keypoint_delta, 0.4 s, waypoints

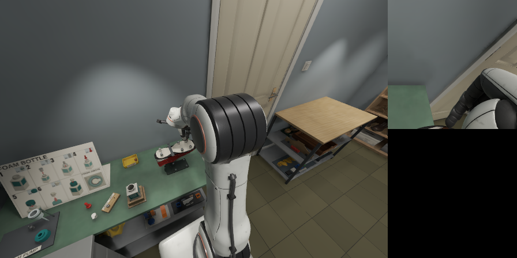R -45 616 638, 3 100 1, 31 -2 95, 6, tips 23 47 177, 23 83 179, 9 64 89, -14 60 80, -31 59 72. Base. Camera 835, 0 65 76, 100 0 0

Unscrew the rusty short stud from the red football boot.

R498500494483501504524497513t499490500i499514500m500496511r500499508l501497507 B500500500
